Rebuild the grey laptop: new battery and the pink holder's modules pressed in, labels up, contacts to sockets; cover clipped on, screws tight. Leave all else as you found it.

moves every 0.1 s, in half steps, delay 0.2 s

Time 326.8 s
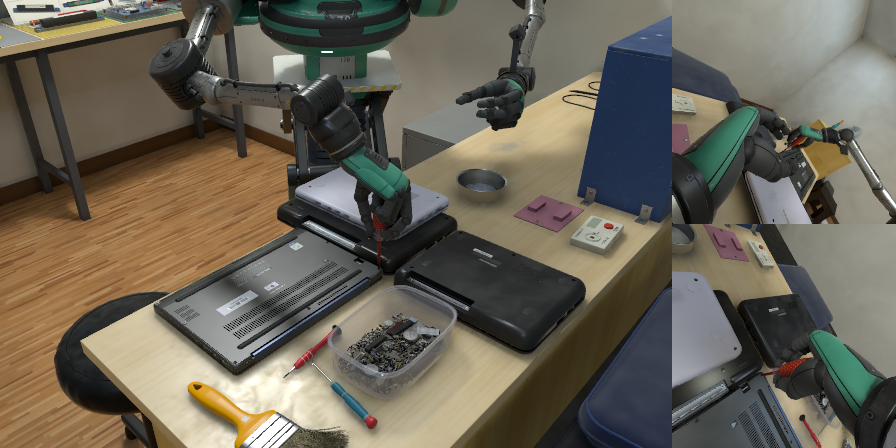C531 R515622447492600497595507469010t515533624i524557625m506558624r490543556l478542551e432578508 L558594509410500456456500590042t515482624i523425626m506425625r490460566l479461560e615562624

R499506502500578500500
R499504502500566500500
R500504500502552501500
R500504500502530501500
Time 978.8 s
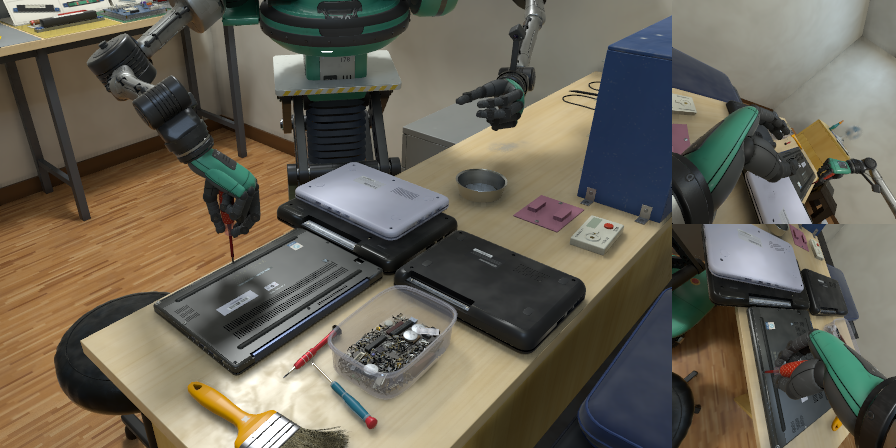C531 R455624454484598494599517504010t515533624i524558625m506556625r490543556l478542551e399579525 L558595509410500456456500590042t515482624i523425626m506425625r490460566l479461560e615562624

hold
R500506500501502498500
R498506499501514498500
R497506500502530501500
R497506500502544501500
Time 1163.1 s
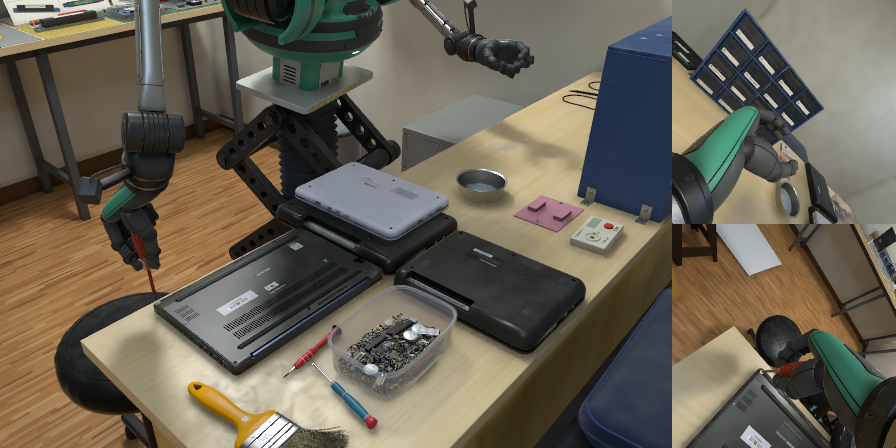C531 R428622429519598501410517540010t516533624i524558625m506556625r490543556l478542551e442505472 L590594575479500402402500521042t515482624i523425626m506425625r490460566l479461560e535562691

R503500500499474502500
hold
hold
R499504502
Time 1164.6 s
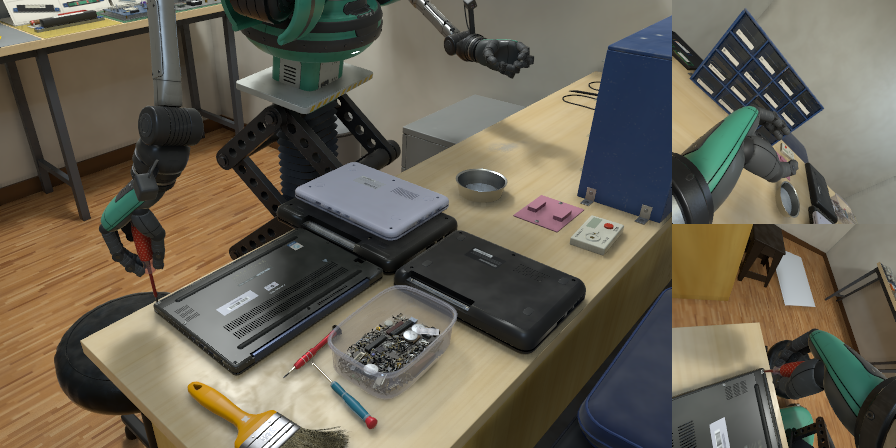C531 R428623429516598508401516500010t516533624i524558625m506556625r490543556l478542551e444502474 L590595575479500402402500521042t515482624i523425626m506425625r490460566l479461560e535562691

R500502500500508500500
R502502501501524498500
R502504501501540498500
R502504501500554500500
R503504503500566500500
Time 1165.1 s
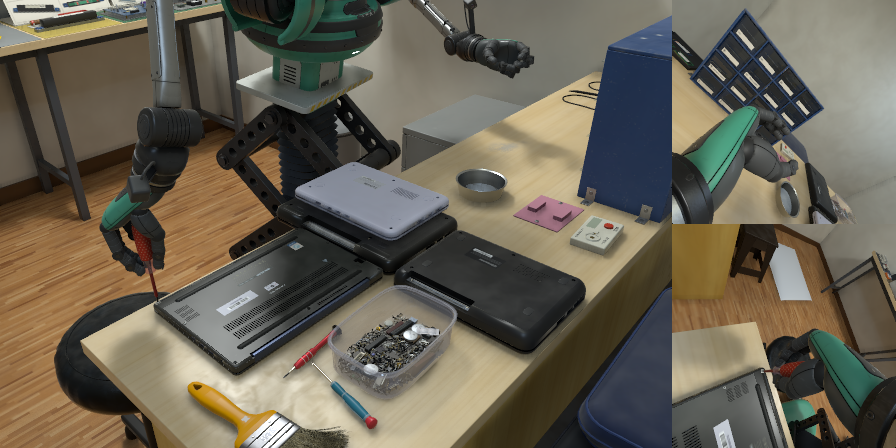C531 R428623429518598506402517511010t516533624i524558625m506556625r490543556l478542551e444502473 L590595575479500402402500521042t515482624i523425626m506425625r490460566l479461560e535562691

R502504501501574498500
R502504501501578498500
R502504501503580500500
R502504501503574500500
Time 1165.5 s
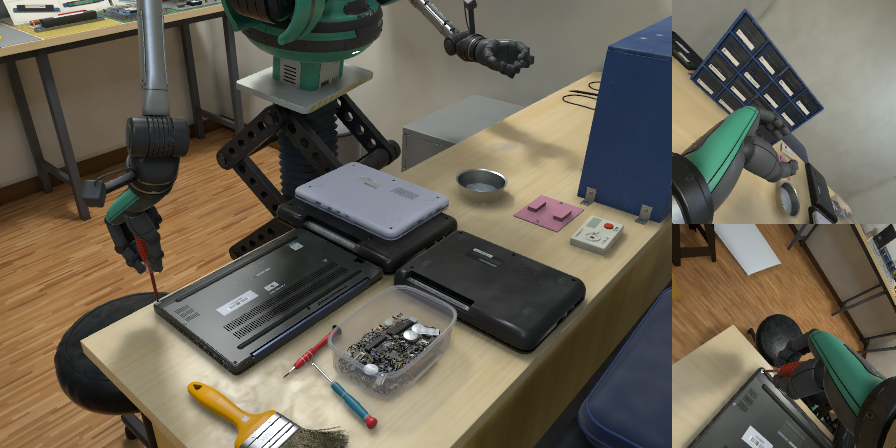C531 R429623429518598497419517556010t516533624i524558625m506556625r490543556l478542551e442506471 L590595575479500402402500521042t515482624i523425626m506425625r490460566l479461560e535562691

R502504501501564498500
R500504500500546500500
hold
hold
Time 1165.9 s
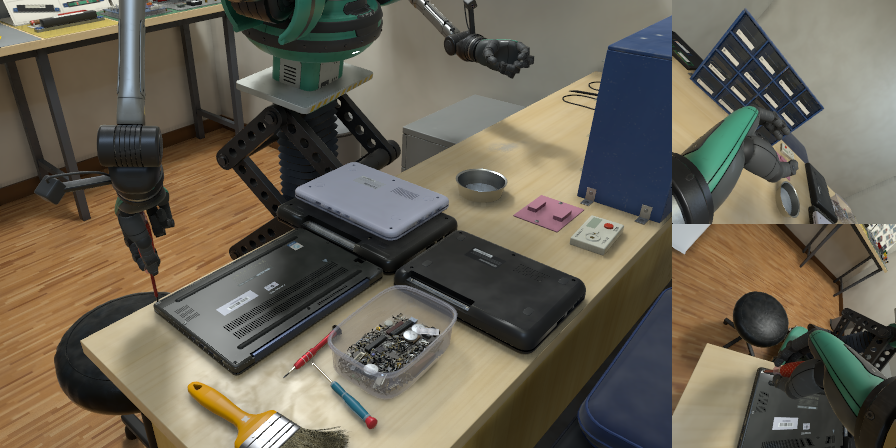C531 R429623429515598489455517588010t516533624i524558625m506556625r490543556l478542551e439510470 L590595575479500402402500521042t515482624i523425626m506425625r490460566l479461560e535562691

hold
R500504500500508500500
R500504500500524500500
R500504500500540500500
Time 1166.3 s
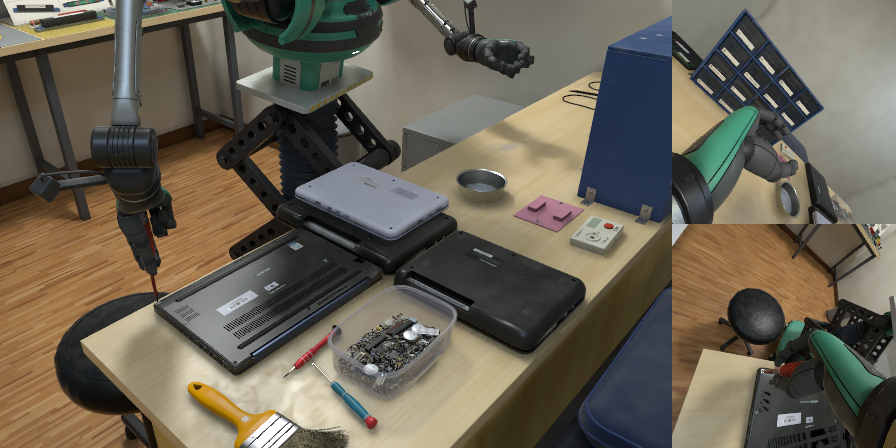C531 R429623429514598488460517590010t516533624i524558625m506556625r490543556l478542551e439511470 L590595575479500402402500521042t515482624i523425626m506425625r490460566l479461560e535562691

R500504500501554498500
R500504500501566498500
R501504498502574501500
R501504498502578501500
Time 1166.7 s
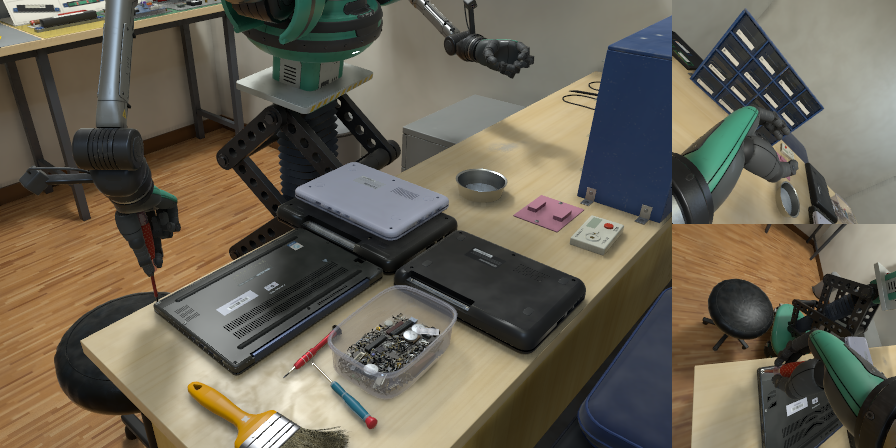C531 R429623429510598484491517598010t516533624i524558625m506556625r490543556l478542551e437512469 L590595575478500402402500522042t515482624i523425626m506425625r490460566l479461560e535562691

R501504498500580500500
R500504500500576500500
R498504499501566498500
R498504499501544498500
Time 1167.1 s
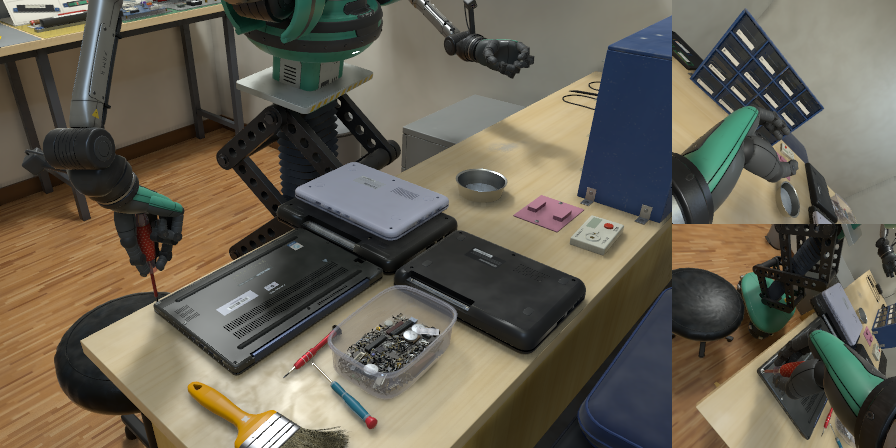C531 R429623429500598481545517588010t516533624i524558625m506556625r490543556l478542551e435513470 L590595575479500402402500521042t515482624i523425626m506425625r490460566l479461560e535562691

R498504499500522500500
hold
hold
R498504499502502501500t503516494m500496498
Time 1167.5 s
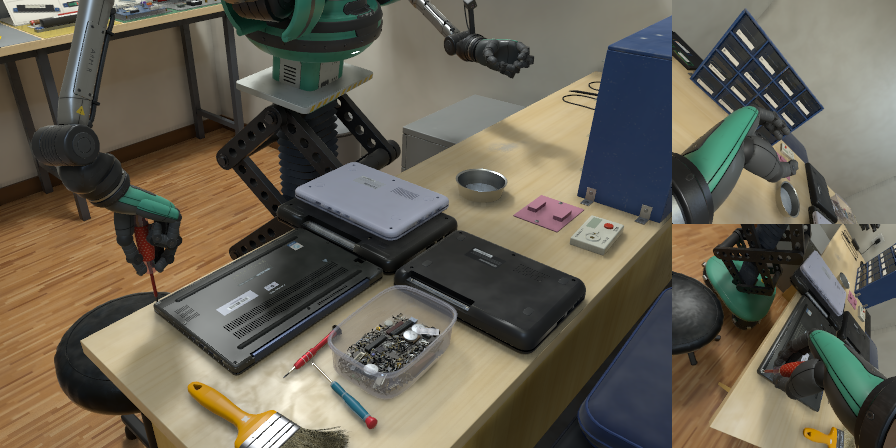C531 R429623429496598482567516573010t516533624i524558625m506556625r490543556l478542551e434512471 L590595575479500402402500521042t515482624i523425626m506425625r490460566l479461560e535562691

R498504499502514501500
R498504499500530500500
R498504499500548500500
R498504499500560500500
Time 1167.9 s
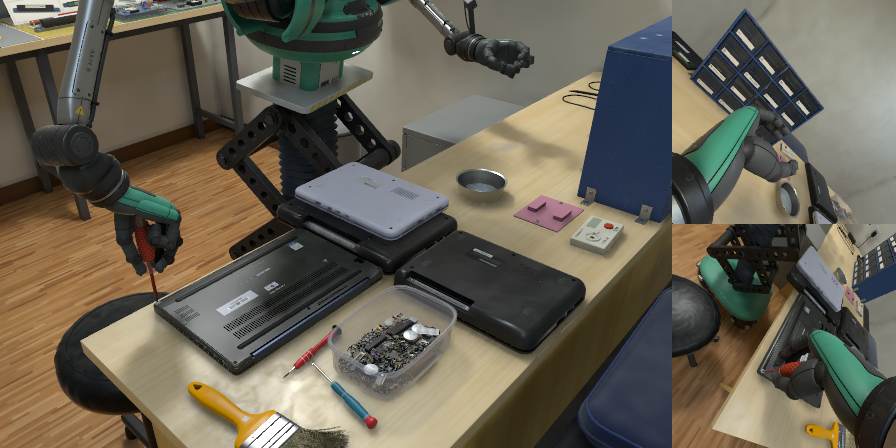C531 R429623429494598483571516568010t516533624i524558625m506556625r490543556l478542551e434512471 L590595575479500402402500521042t515482624i523425626m506425625r490460566l479461560e535562691

R498504499502570501500
R498504499502578501500
R500504500502580501500
R500504500499578502500
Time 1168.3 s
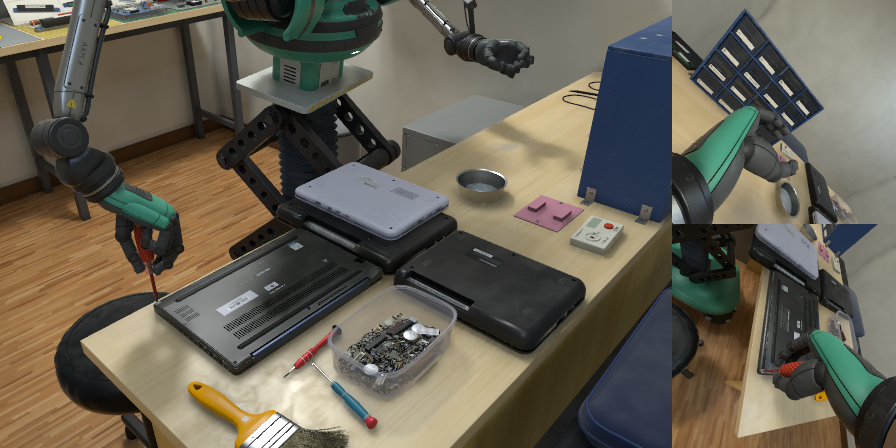C531 R429623428487598487594516530010t516533624i524558625m506556625r490543556l478542551e433510474 L590595575479500402402500521042t515482624i523425626m506425625r490460566l479461560e535562691

R499504502500570500500
R499504502502556501500
R497504500502532501500
R499504502500512500500
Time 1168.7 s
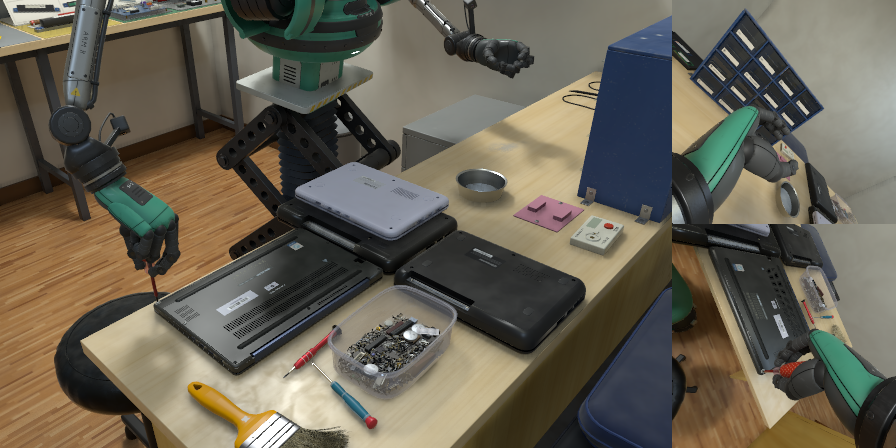C531 R429623428482598495596516478010t516532624i524558625m506556625r490543556l478542551e432506478 L590595575479500402402500521042t515482624i523425626m506425625r490460566l479461560e535562691

hold
hold
R500502500
R500500500
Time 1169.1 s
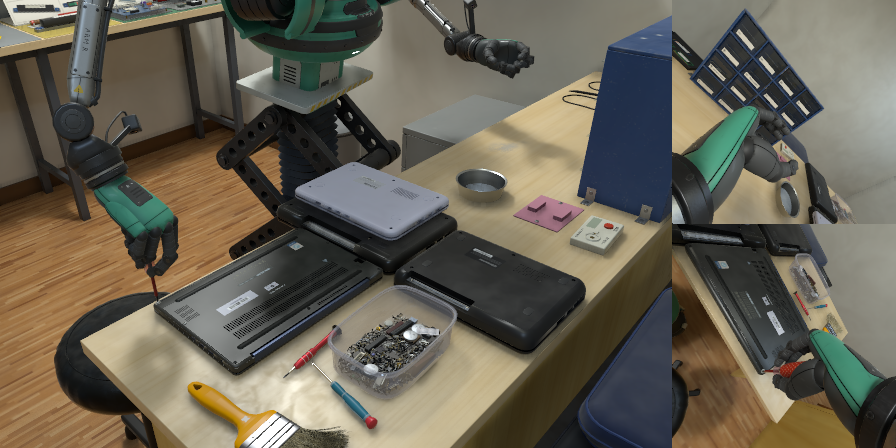C531 R429623429482598497594516469010t516532624i524558625m506556625r490543556l478542551e432504479 L590594575479500402402500521042t515482624i523425626m506425625r490460566l479461560e535562691

hold
R498500499
hold
R501502498
hold
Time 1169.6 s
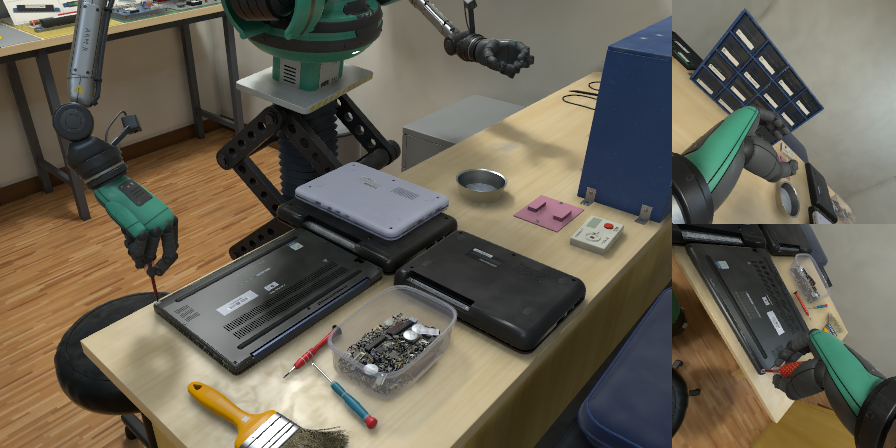C531 R429623428482598497594517470010t516532624i524558625m506556625r490543556l478542551e432504479 L590594575479500402402500521042t515482624i523425626m506425625r490460566l479461560e535562691

R500502500
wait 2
R501502498
hold
R501500498
hold
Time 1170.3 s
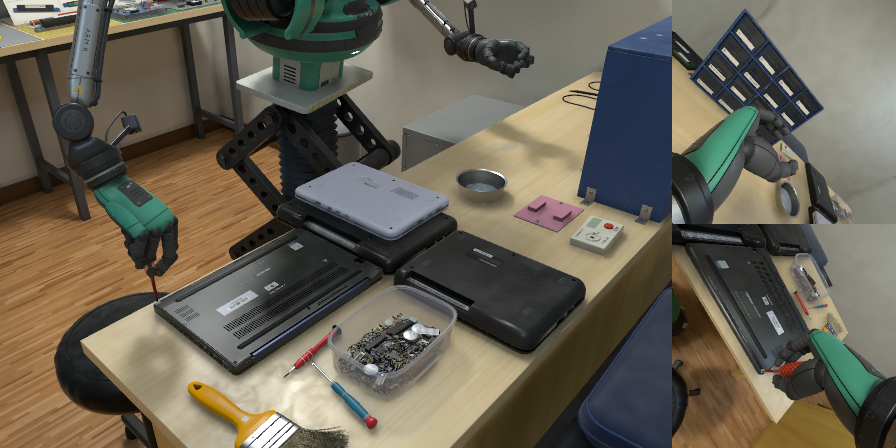C531 R429623428481598497594517470010t516532624i524558625m506556624r490543556l478542551e432504479 L590595575479500402402500521042t515482624i523425626m506425625r490460566l479461560e535562691

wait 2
R498502499500508500500
R500502497500524500500
R500502497500540500500
R498504496500554500500
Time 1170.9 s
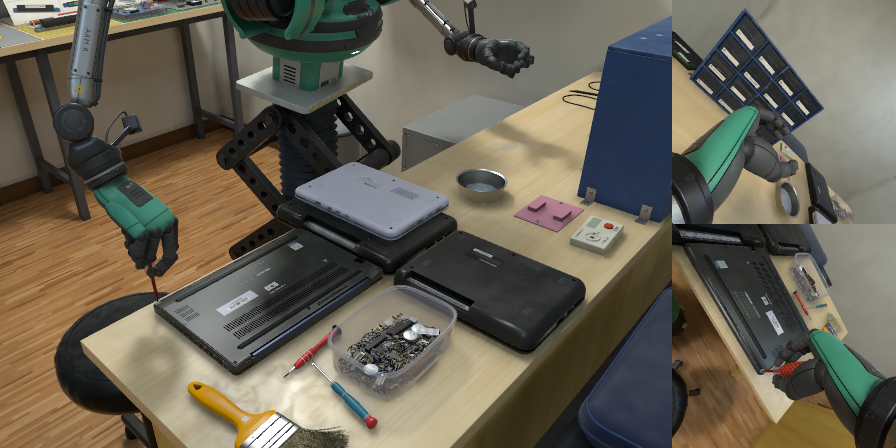C531 R429623428481598497593517468010t516532624i524558625m506556625r490543556l478542551e432504479 L590594575479500402402500521042t515482624i523425626m506425625r490460566l479461560e535562691

R498504496500566500500
R497504497502574501500
R497504497502578501500
R497504497500580500500
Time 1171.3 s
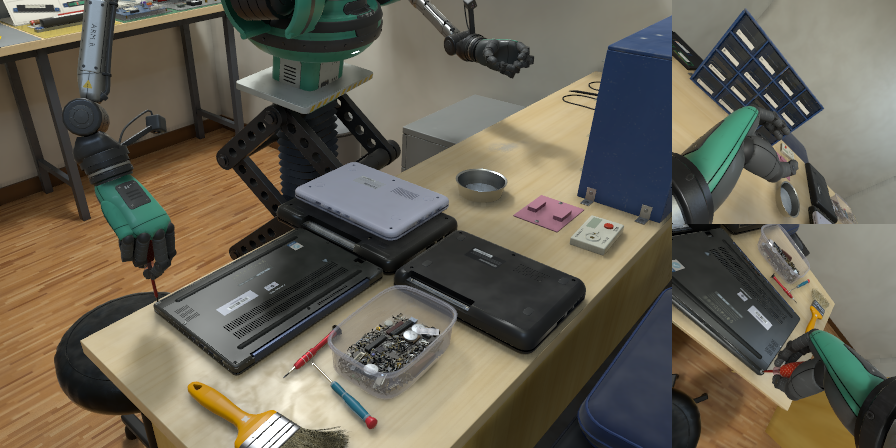C531 R429623427482598504575517436010t516532624i524558625m506555624r490543556l478542551e432502481 L590595575479500402402500521042t515482624i523425626m506425625r490460566l479461560e535562691

R497502497500576500500
R498502499500564500500t502517495m500498499
R498504499500544500500
R500504500500522500500
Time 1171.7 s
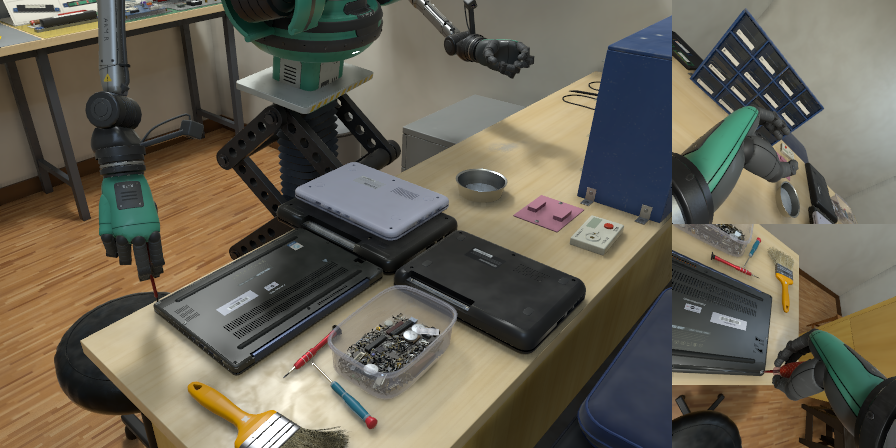C531 R428623427487598513530517406010t516532624i524558625m506555624r490543556l478542551e427500486 L590595575478500402402500522042t515482624i523425626m506425625r490460566l479461560e535562691

hold
hold
R500492500
R500484500500494500500
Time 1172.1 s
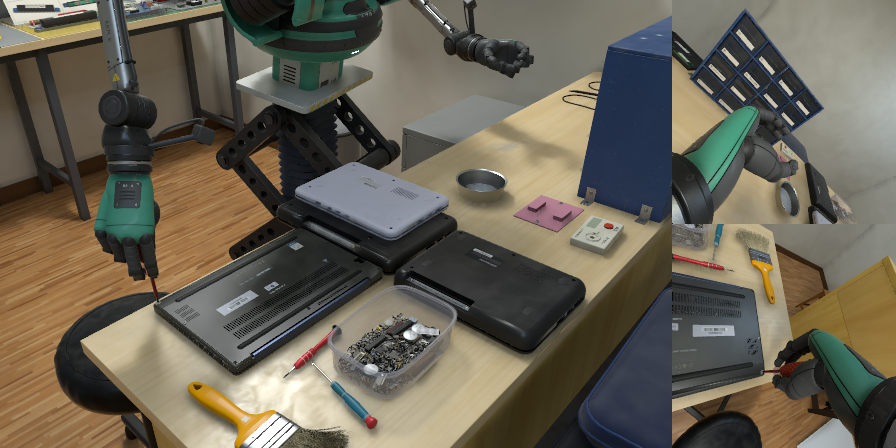C531 R428623427489598515510517402010t516532624i524558625m506556624r490543556l478542551e420504491 L590594575478500402402500522042t515482624i523425626m506425625r490460566l479461560e535562691

R500484497500466500500
R501492498500434500500e584472447
R504498501498414499500e555496457
R503500505500400497500
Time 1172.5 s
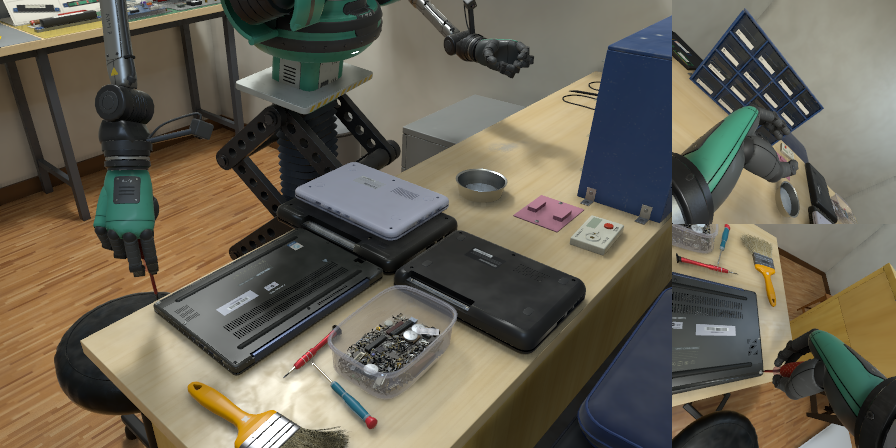C531 R428621427488598515520517403010t516532624i524558625m506556625r490543556l478542551e428499488 L589594575479500402402500521042t515482624i523425626m506425625r490460566l479461560e535562691

R498500506498390499500
R498500506500386500500
R499500504500386500500
R499500504500386500500
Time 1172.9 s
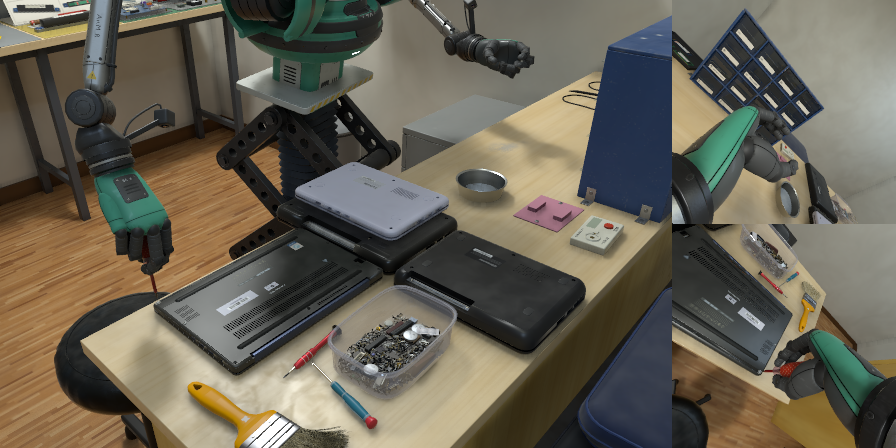C531 R429621427481598503578517439010t516533624i524558625m506556625r490543556l478542551e435500480 L590594575479500402402500521042t515482624i523425626m506425625r490460566l479461560e535562691

R498500506500384500500
R496500505500384500500
R496500505500386500500
R497500503500386500500
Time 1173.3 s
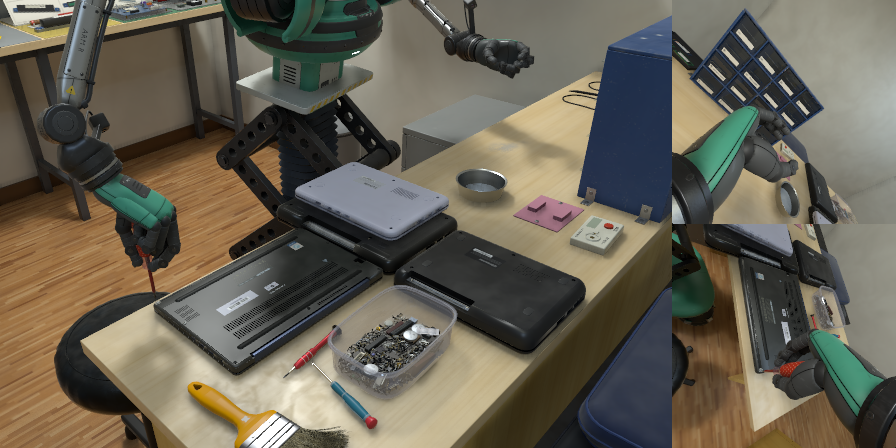C531 R429621428485598488597517517010t516533624i524558625m506556625r490543556l478542551e435507475 L590595575479500402402500521042t515482624i523425626m506425625r490460566l479461560e535562691

R496500502500386500500
R497500500500384500500
R496498499499384502500
R497500500499386502500e523490493
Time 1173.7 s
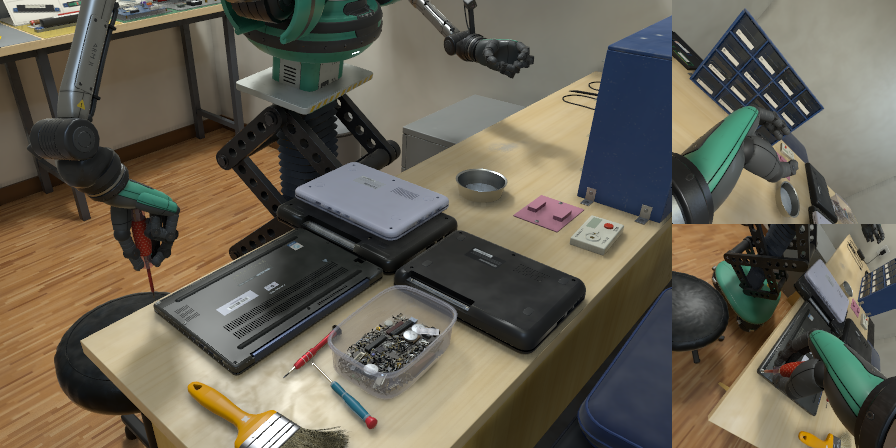C531 R428621429498598482552516584010t516533624i524558625m506556625r490543556l478542551e436511471 L590594575479500402402500521042t515482624i523425626m506425625r490460566l479461560e535562691

R496500499497386500500
R497498497498386499500
R500498497500386500500
R500500497499386502500
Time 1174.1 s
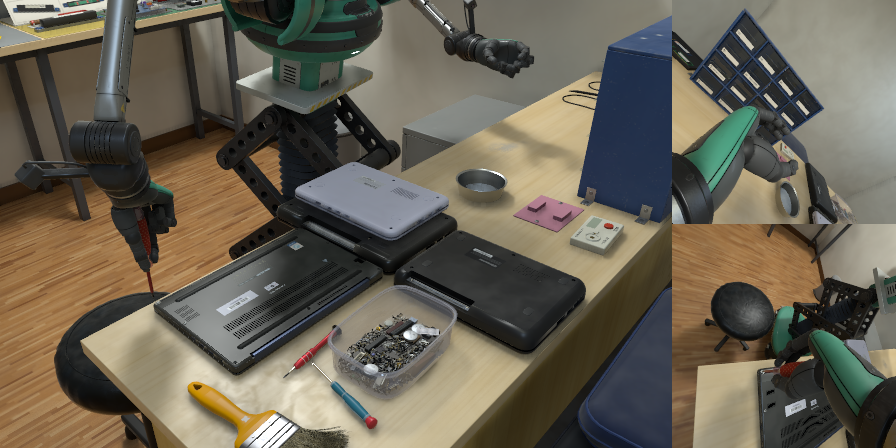C531 R428621429512598486473517595010t516533624i524558625m506556625r490543556l478542551e440510470 L590594575479500402402500521042t515482624i523425626m506425625r490460566l479461560e535562691

R500502497497386500500
R501500496497386500500
R503500497497402500500e520470516
R503500500498446499500
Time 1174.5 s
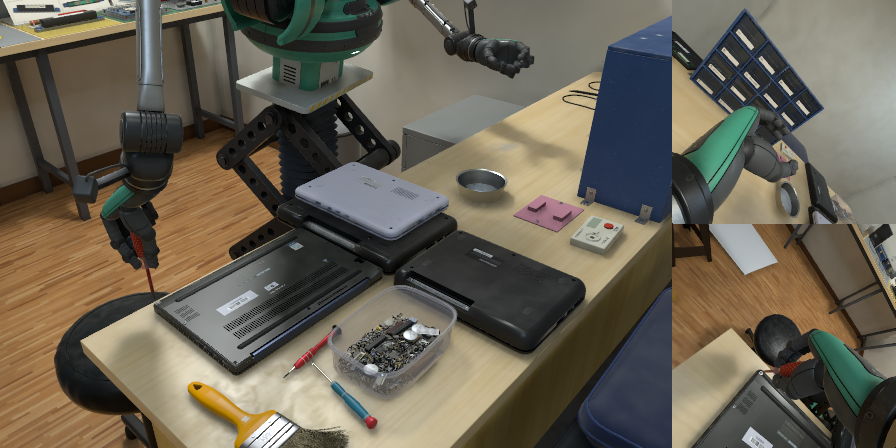C531 R427621429519598500411516543010t516533624i524558625m506556625r490543556l478542551e443504472 L590595575479500402402500521042t515482624i523425626m506425625r490460566l479461560e535562691

R503500500498484499500
hold
hold
R498504499500500500500
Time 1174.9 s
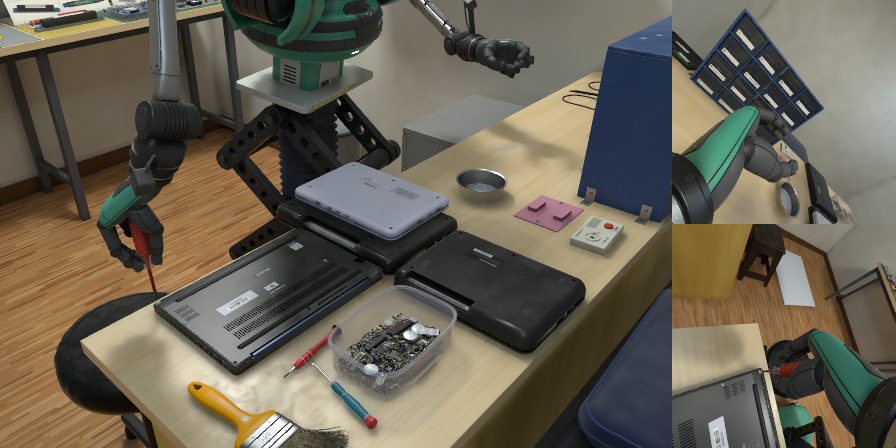C531 R428621429517598508401517500010t516533624i524558625m506556625r490543556l478542551e446500474 L590595575479500402402500521042t515482624i523425626m506425625r490460566l479461560e535562691

R500510500
R501510498
hold
R500500500
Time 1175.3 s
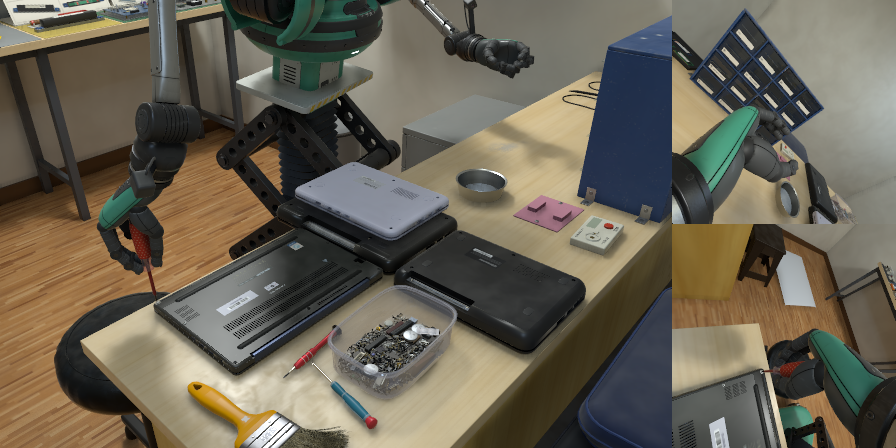C531 R428622429517598508401517500010t516533624i524558625m506556625r490543556l478542551e446501474 L590595575479500402402500521042t515482624i523425626m506425625r490460566l479461560e535562691

hold
hold
hold
R500500503
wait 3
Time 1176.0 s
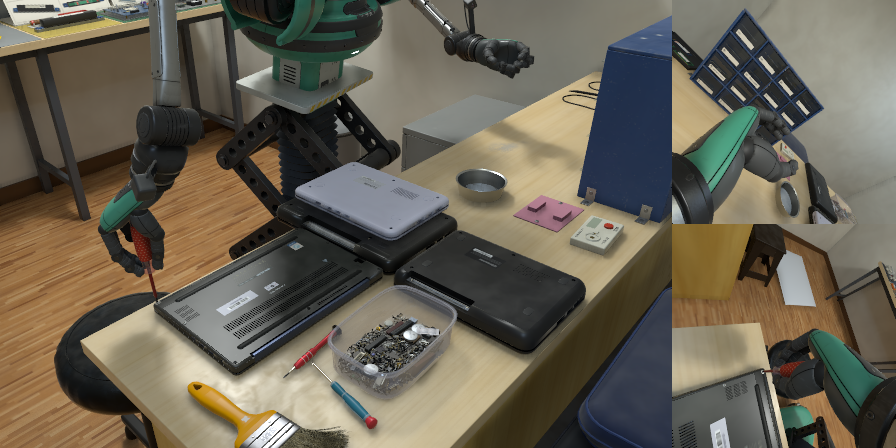C531 R428623429517598508401517500010t516533624i524558625m506556625r490543556l478542551e446501473 L590595575479500402402500521042t515482624i523425626m506425625r490460566l479461560e535562691

R500502500500508500500
R502504501500522500500
R503504503500540500500
R502504504500554500500
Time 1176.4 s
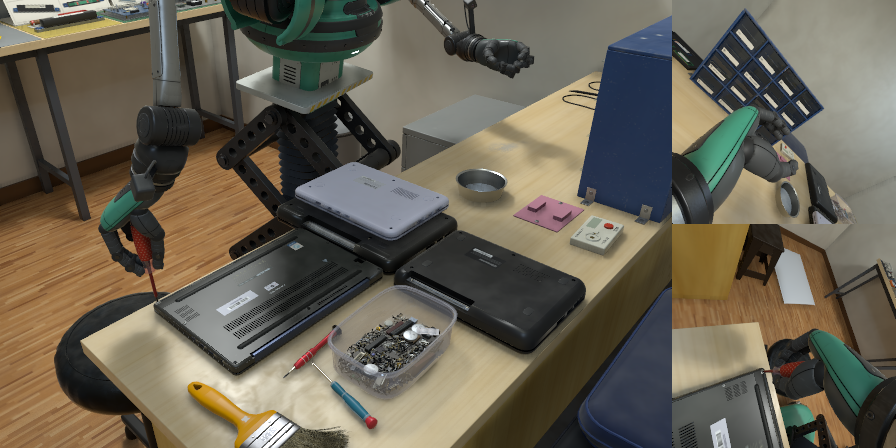C531 R428623429517598507402517504010t516532624i524558625m506556625r490543556l478542551e446501473 L590595575479500402402500521042t515482624i523425626m506425625r490460566l479461560e535562691

R500504503501566498500
R502504501501576498500
R502504501503580500500
R502504501503580500500
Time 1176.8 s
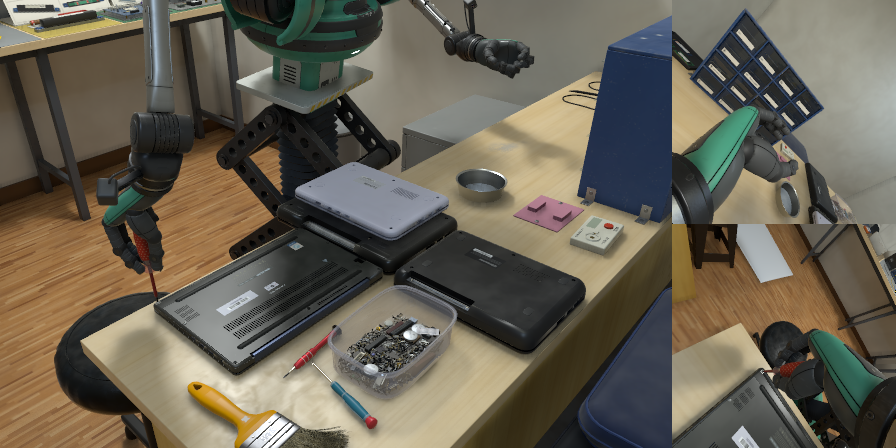C531 R428623430519598499411517543010t516532624i524558625m506556625r490543556l478542551e444504472 L590595575479500402402500521042t515482624i523425626m506425625r490460566l479461560e535562691

R502504501501574498500
R502504501500564500500
R500504500500546500500
hold
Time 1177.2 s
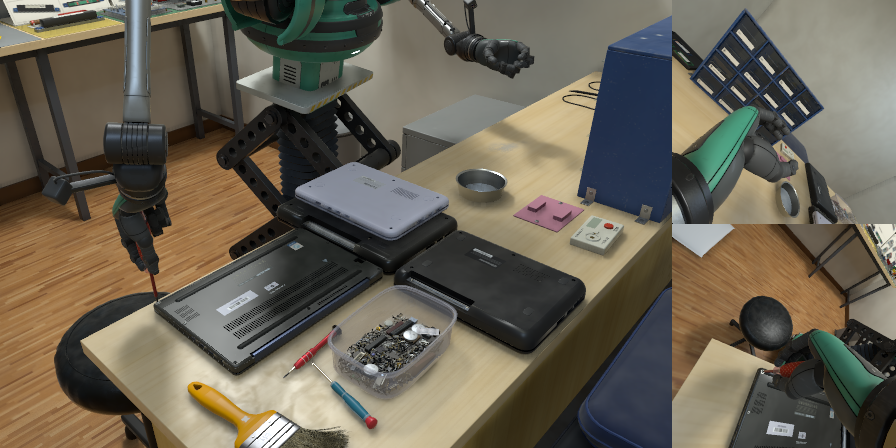C531 R429623430516598490447517583010t516532624i524558625m506556625r490543556l478542551e441509470 L590595575479500402402500521042t515482624i523425626m506425625r490460566l479461560e535562691

R498504499500506500500
R500504500
hold
R500504500500508500500
R501504498500522500500
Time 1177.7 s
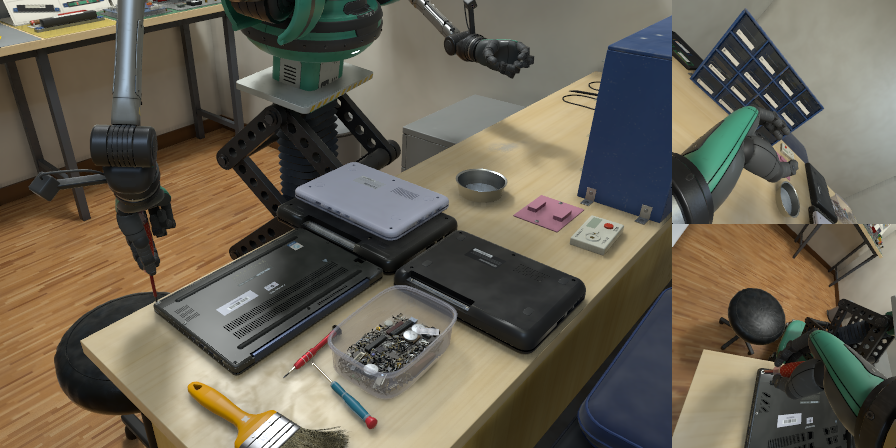C531 R428623430514598487460517590010t516532624i524558625m506556625r490543556l478542551e440510469 L590595575478500402402500522042t515482624i523425626m506425625r490460566l479461560e535562691

R503504500502540501500
R504504498503554500500
R504504498501566498500
R503504500500576500500
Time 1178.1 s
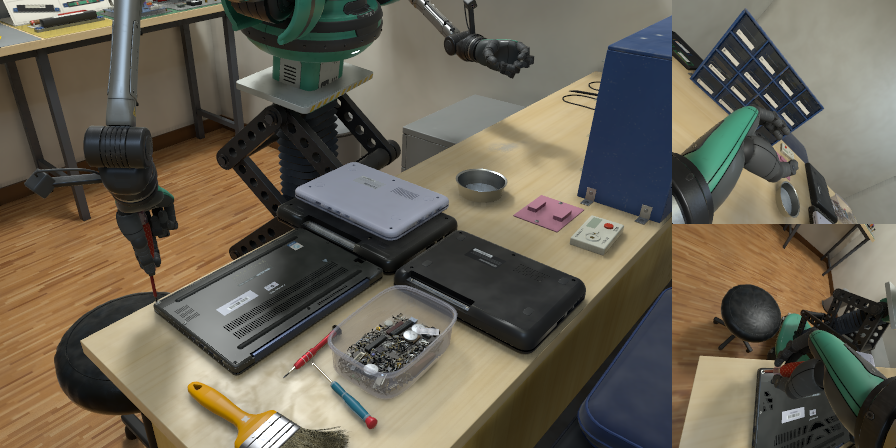C531 R429623430512598486474517595010t516532624i524558625m506556625r490543556l478542551e440511469 L590595575478500402402500522042t515482624i523425626m506425625r490460566l479461560e535562691

R503504500500580500500
R503504497500580500500
R503504497500574500500
R501504498500564500500
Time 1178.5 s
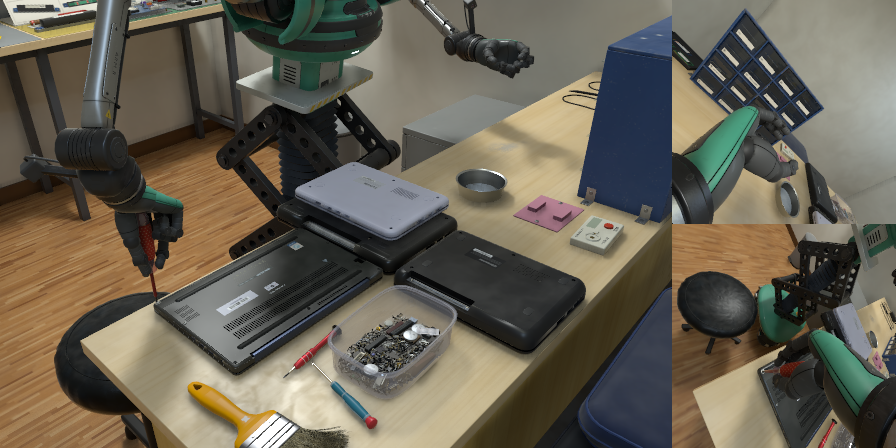C531 R429623429503598482525517595010t516532624i524558625m506556625r490543556l478542551e437512469 L590595575479500402402500521042t515482624i523425626m506425625r490460566l479461560e535562691

R501506498501546498500
R498504499501522498500
hold
R500506500
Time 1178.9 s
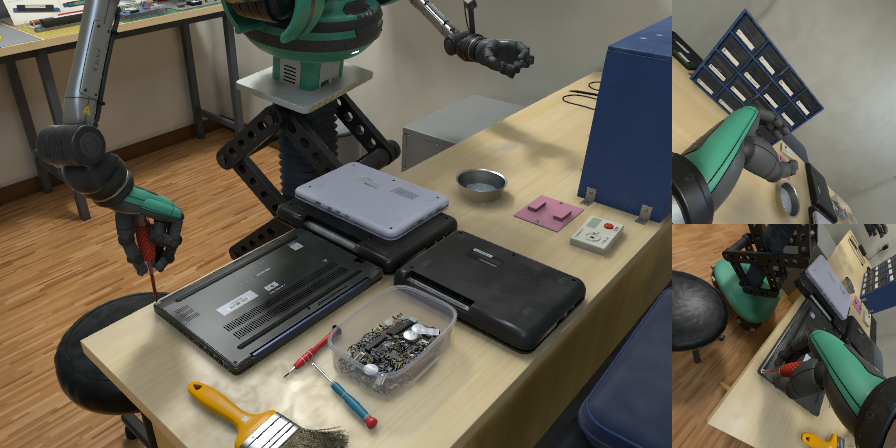C531 R429623429495598482564517575010t516532624i524558625m506556625r490543556l478542551e435512471 L590595575479500402402500521042t515482624i523425626m506425625r490460566l479461560e535562691

hold
R500504500500508500500
R501504498500524500500
R501504498500540500500
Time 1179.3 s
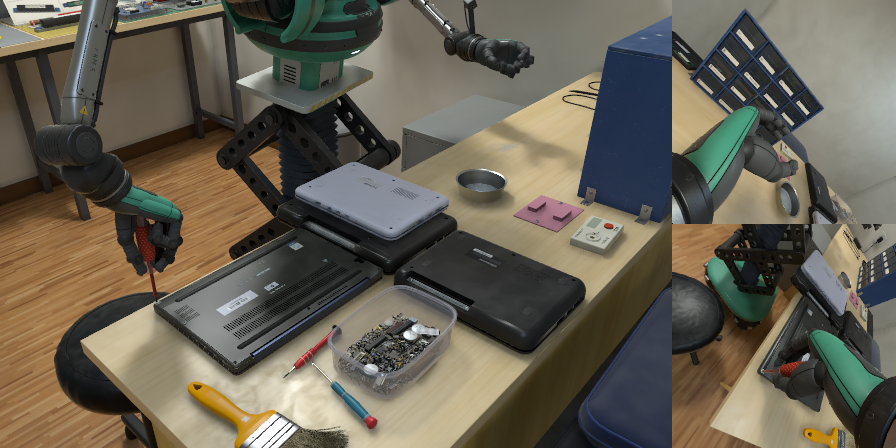C531 R429623429494598482566517573010t516532624i524558625m506556625r490543556l478542551e435512471 L590595575479500402402500521042t515482624i523425626m506425625r490460566l479461560e535562691

R503504497500554500500
R503504497500566500500
R501504496501576498500
R501504496501580498500
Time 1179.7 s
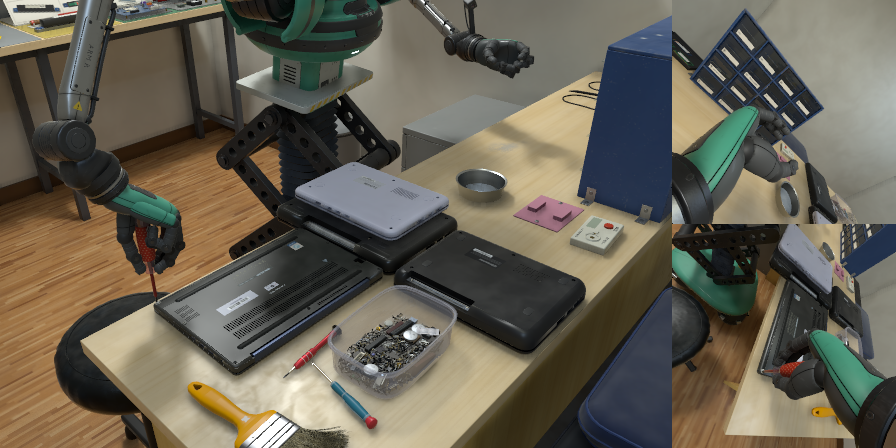C531 R429623428489598484586518549010t516532624i524558625m506556625r490543556l478542551e434511472 L590595575478500402402500522042t515482624i523425626m506425625r490460566l479461560e535562691

R501504498500580500500
R501504498500574500500
R501504498500566500500
R500504500501546498500
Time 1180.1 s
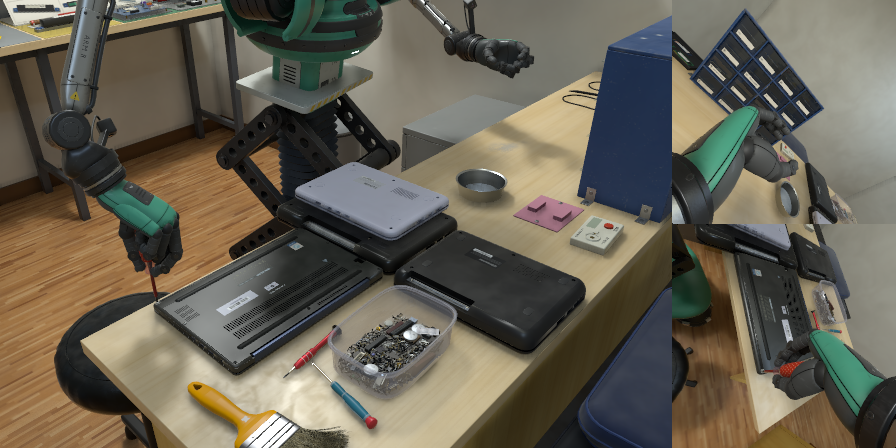C531 R429623428482598493598518495010t516532624i524558625m506556624r490543556l478542551e434507475 L590594575479500402402500521042t515482624i523425626m506425625r490460566l479461560e535562691

R500504500501522498500
hold
hold
R500504500500502500500
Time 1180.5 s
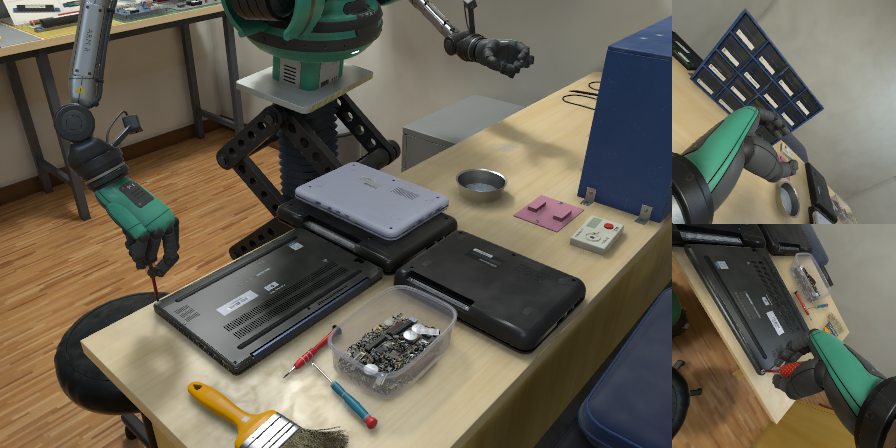C531 R429623428481598498594517469010t516532624i524558625m506556624r490543556l478542551e433504477 L590595575479500402402500521042t515482624i523425626m506425625r490460566l479461560e535562691

R500506500500514500500
R498504499500530500500
R497504497500548500500
R497504495500562500500
R497504495500572500500
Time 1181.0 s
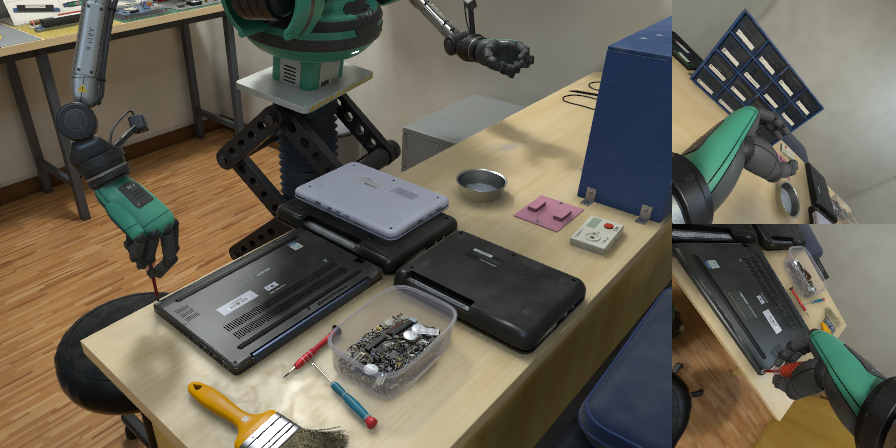C531 R429623428481598500590518460010t516532624i524558625m506556625r490543556l478542551e433504478 L590595575479500402402500521042t515482624i523425626m506425625r490460566l479461560e535562691

R497504497500578500500
R497504497500580500500
R497504497500578500500
R498504499500568500500
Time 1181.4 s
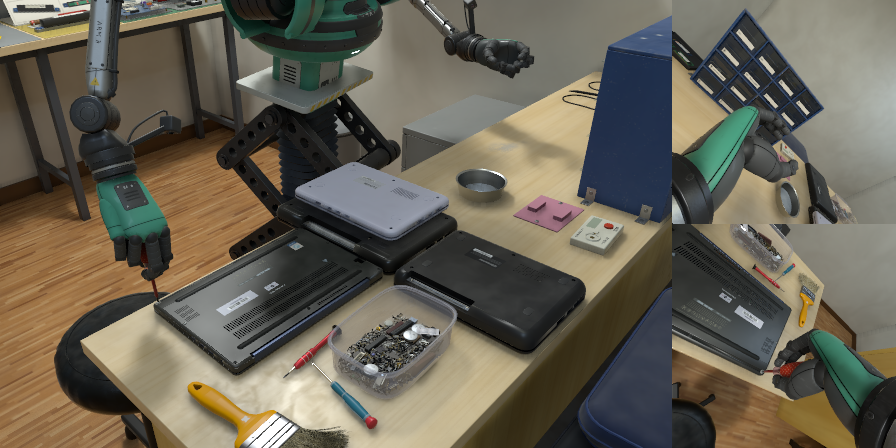C531 R429623427483598509560517422010t516532624i524558625m506556624r490543556l478542551e432501482 L590595575479500402402500521042t515482624i523425626m506425625r490460566l479461560e535562691

R497504500501556498500
R500504500501532498500
R500504500500512500500
hold
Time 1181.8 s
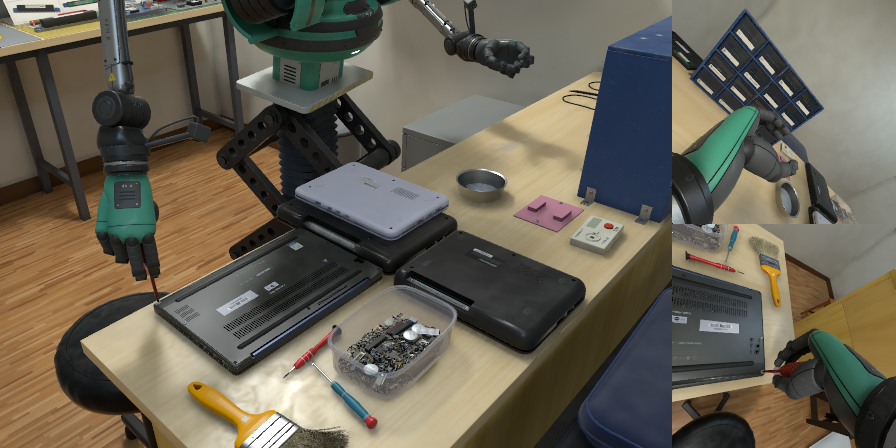C531 R428623427490598515515517403010t516532624i524558625m506556624r490543556l478542551e423502489 L590595575478500402402500522042t515482624i523425626m506425625r490460566l479461560e535562691

hold
R500494500
R500484500501496498500
R501484498500472500500
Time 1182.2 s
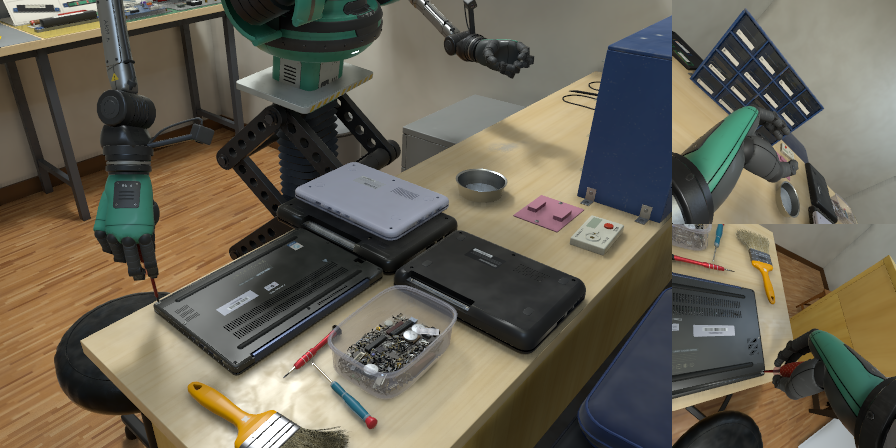C531 R428623427490598516510517402010t516532624i524558625m506556624r490543556l478542551e420503491 L590595575479500402402500521042t515482624i523425626m506425625r490460566l479461560e535562691

R503492497497444500500
R503498500498430499500
R503500503500414500500
R502500504500398500500
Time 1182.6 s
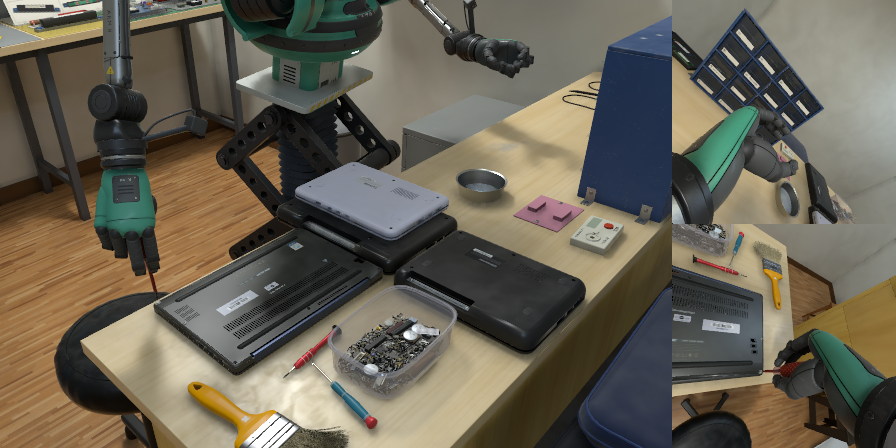C531 R429621427487598513530516406010t516532624i524558625m506556625r490543556l478542551e433498485 L590595575479500402402500521042t515482624i523425626m506425625r490460566l479461560e535562691

R501500506500390497500
R501500506500386497500
R501500506498386499500
R499500504500386500500
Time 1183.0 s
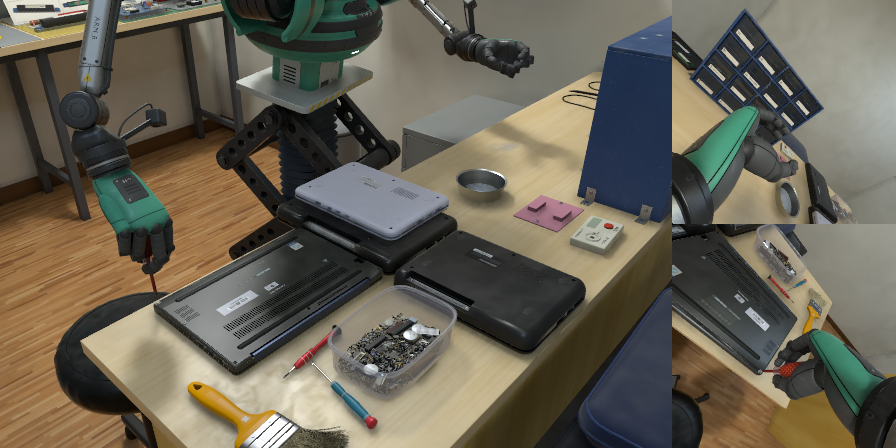C531 R429621427482598502584517448010t516532624i524558625m506556625r490543556l478542551e437501478 L590594575479500402402500521042t515482624i523425626m506425625r490460566l479461560e535562691

R499500504500386500500
R497500503500386500500
R497500503500386500500
R497500503500384500500
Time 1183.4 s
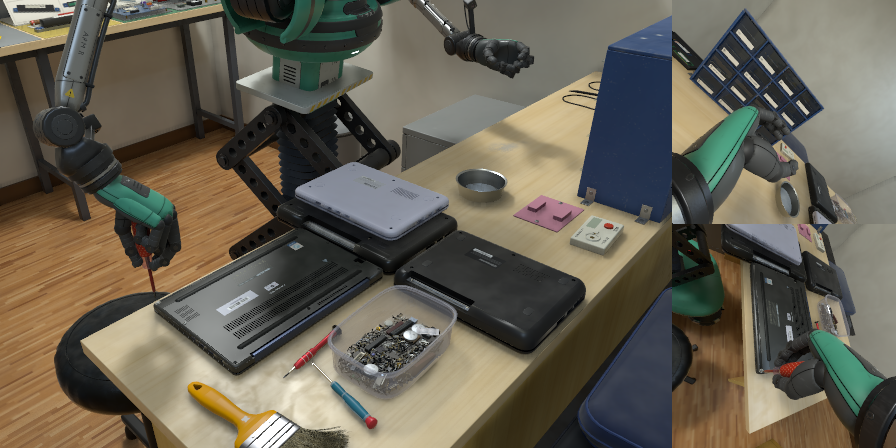C531 R429621428486598488595516527010t516532624i524558625m506556625r490543556l478542551e436507473 L590594575479500402402500521042t515482624i523425626m506425625r490460566l479461560e535562691

R497500500498384499500
R497500500498386499500
R497500500500386500500
R497500500499386502500
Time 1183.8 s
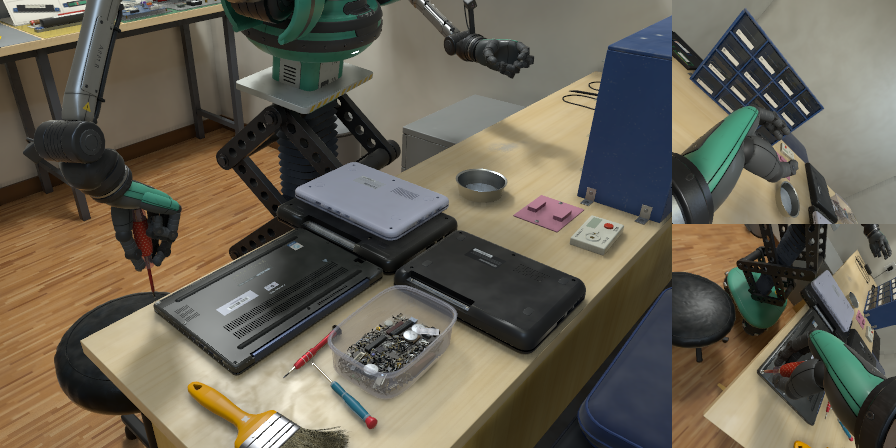C531 R429621429500598482543516589010t516532624i524558625m506556625r490543556l478542551e438511470 L590595575479500402402500521042t515482624i523425626m506425625r490460566l479461560e535562691

R498498499497386500500e527478501
R500498497498386499500
R500500497500386500500
R500502497497386500500
